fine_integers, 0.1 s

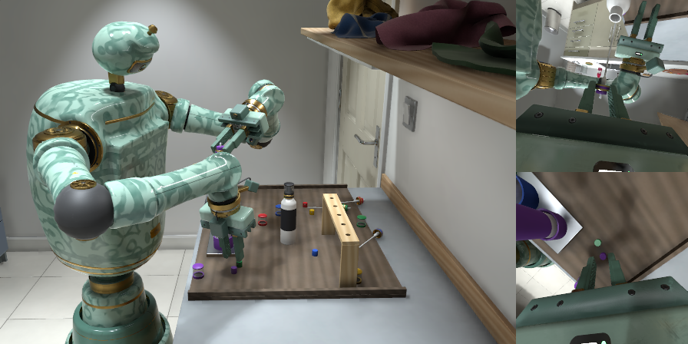R 432 -180 58, 5 20 -98, 97 -26 0, 23. L 380 -83 271, -31 -85 -42, 94 -34 0, 24. Base. Camera 715 -1080 570, -23 92 -32, 97 24 0
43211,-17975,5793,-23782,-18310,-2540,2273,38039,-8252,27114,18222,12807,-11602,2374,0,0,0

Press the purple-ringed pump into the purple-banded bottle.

43332,-17862,4443,-23864,-18208,-2544,2273,37831,-8021,26474,18266,12780,-11509,0,7,9,-4
